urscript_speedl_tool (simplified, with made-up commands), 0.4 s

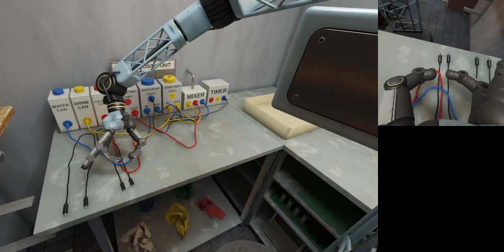R -193 468 449, 27 74 -62, -84 -14 -53, 19, tips 0 -22 158, 30 124 157, 0 20 160, -30 125 157. Camera 1332, 4 56 83, 100 -7 0

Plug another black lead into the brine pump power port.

speedl(in_tool([0.014, -0.001, 0.110, -0.07, -0.20, 0.17]), a=5)
rq_move(224)
set_thumb([0.000, 0.000, 0.000])
set_index([0.000, 0.000, 0.000])
set_middle([0.000, 0.000, 0.000])
set_ring([0.000, 0.000, 0.000])
